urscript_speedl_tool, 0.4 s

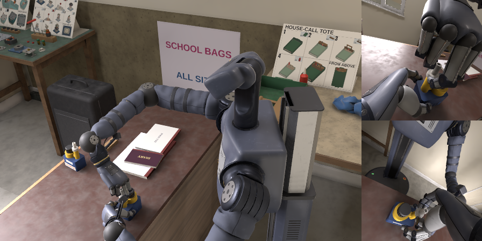R -263 965 1007, -1 100 1, 77 1 -64, 19, tips 15 30 124, 23 64 125, 6 63 125, -10 41 58, -21 40 53. L -263 1044 1010, 41 57 71, 87 0 -50, 51, tips 16 -12 124, 24 -78 125, 6 -78 125, -10 -43 56, -22 -42 51. Base. Camera 1078, -3 55 83, 100 5 0

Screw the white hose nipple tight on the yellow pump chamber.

speedl(in_tool([0.001, -0.002, 0.000, 0.00, 0.00, 1.90]), a=5) # right
rq_move(244) # right
set_thumb([0.000, 0.000, 0.000]) # right
set_index([0.000, 0.000, 0.000]) # right
set_middle([0.000, 0.000, 0.000]) # right
set_ring([0.000, 0.002, -0.003]) # right
set_little([-0.001, 0.002, -0.003]) # right
speedl(in_tool([0.000, 0.000, 0.000, 0.00, 0.00, 0.00]), a=5) # left
rq_move(159) # left
set_thumb([0.000, 0.000, 0.000]) # left
set_index([0.000, 0.000, 0.000]) # left
set_middle([0.000, 0.000, 0.000]) # left
set_ring([0.000, 0.000, 0.000]) # left
set_little([0.000, 0.000, 0.000]) # left
set_base([0.000, 0.000, 0.000])
